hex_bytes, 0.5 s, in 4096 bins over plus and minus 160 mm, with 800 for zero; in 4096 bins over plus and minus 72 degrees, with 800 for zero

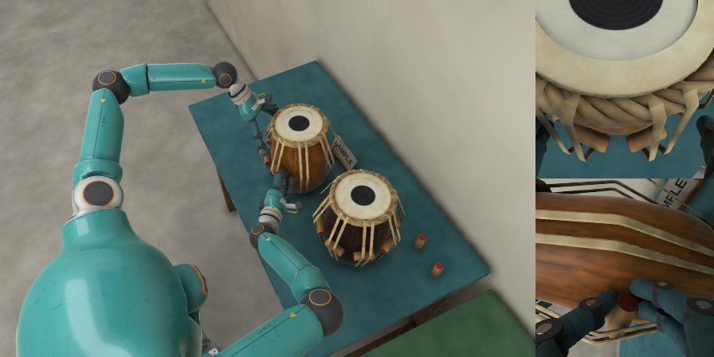R -13 1015 722, 29 17 94, 21 95 -23, 14, tips 0 -16 146, 12 13 145, -12 18 147. L -50 948 844, 52 84 -18, -34 0 -94, 126, tips 0 75 146, 12 -74 147, -12 -74 147. Base. Camera 1919, -6 81 58, 100 7 0

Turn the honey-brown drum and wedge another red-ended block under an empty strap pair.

7E3876817800800800FFF800800800800800800800800800800800800800800800000800800800800800800800800800800800800
